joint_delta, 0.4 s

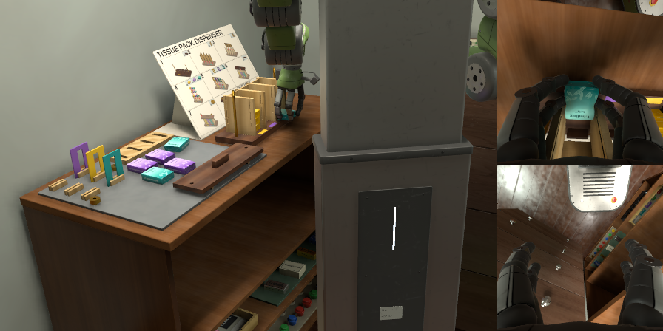R joints -17 -56 54 114 121 147 48, 261 -144 149, 0 0 -100, 0 100 0, 126, tips 18 -74 147, 18 74 147, -18 74 147, -18 -74 147. L joints -9 40 -8 57 141 106 126, 622 131 42, 5 8 -100, -87 50 0, 33, tips 18 25 147, 18 -24 147, -18 -26 147, -18 26 147. Torso joints 765. Base. Camera -1165 267 672, 91 0 -41, -3 -100 -7

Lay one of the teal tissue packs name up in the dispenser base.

L500500500500500500500526t500513500i500487500m500488500r500512500 B500500500
